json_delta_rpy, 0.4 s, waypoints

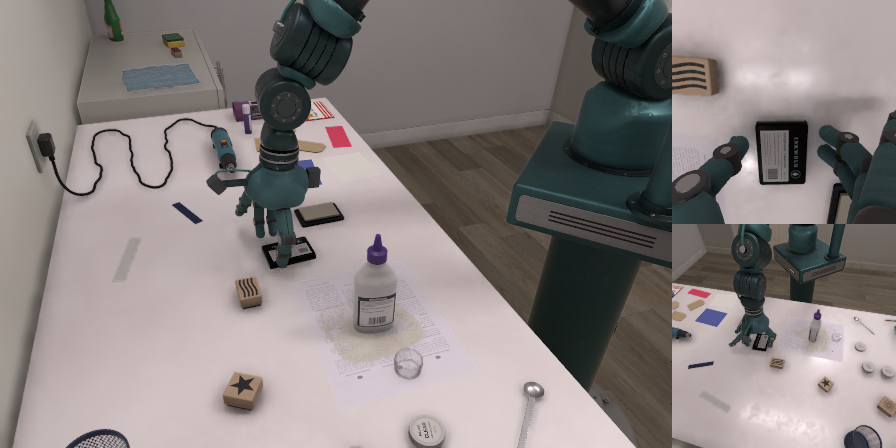R 473 431 31, 8 8 -99, 80 -60 1, 69, tips 0 -45 144, 35 98 133, 12 42 147, -12 42 147, -35 102 130. Camera 24 1004 543, 42 -72 -55, -87 -50 0

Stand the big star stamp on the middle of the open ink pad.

{"arm": {"position": {"x": -18.8, "y": 32.3, "z": 44.5}, "rotation": {"roll": 4.5, "pitch": -2.0, "yaw": 8.4}, "grip": 0.56, "thumb": {"thumb_x": 0.0, "thumb_y": -0.8, "thumb_z": 0.0}, "index": {"index_x": 0.0, "index_y": 4.3, "index_z": -4.1}, "middle": {"middle_x": 0.0, "middle_y": 0.6, "middle_z": 0.0}, "ring": {"ring_x": 0.0, "ring_y": 0.6, "ring_z": 0.0}, "little": {"little_x": 0.0, "little_y": 1.0, "little_z": -1.0}}}
